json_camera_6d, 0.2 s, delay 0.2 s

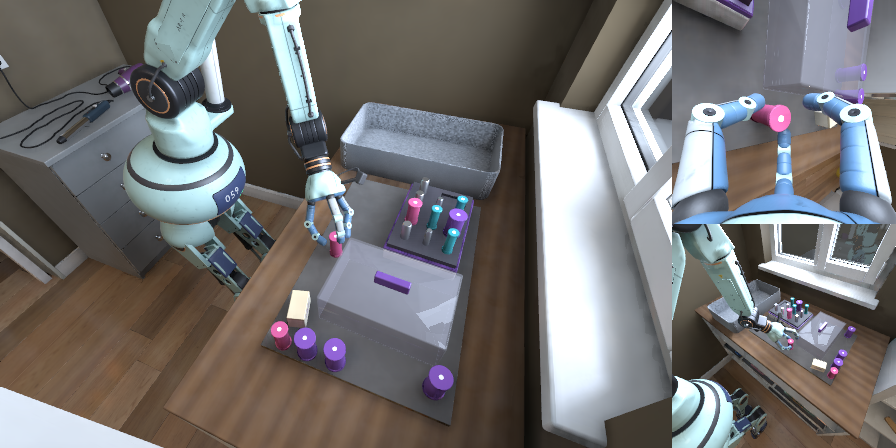R 1 28 734, 25 97 7, -69 23 -69, 50, tips 0 -33 146, 28 16 147, -28 17 147. Base. Camera 638, -1 -67 -74
{"arm": {"position": [0.001, 0.028, 0.734], "rotation": [0.679, -0.121, -0.724, -0.690, 0.231, -0.686], "gripper": 0.050, "thumb": [0.000, -0.033, 0.146], "index": [0.028, 0.016, 0.147], "middle": [-0.028, 0.017, 0.147]}, "base": [0.000, 0.000, 0.000]}

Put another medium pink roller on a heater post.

{"arm": {"position": [0.001, 0.030, 0.736], "rotation": [0.679, -0.121, -0.724, -0.690, 0.232, -0.685], "gripper": 0.039, "thumb": [0.000, -0.025, 0.146], "index": [0.028, 0.016, 0.147], "middle": [-0.021, 0.013, 0.147]}, "base": [0.000, 0.000, 0.000]}
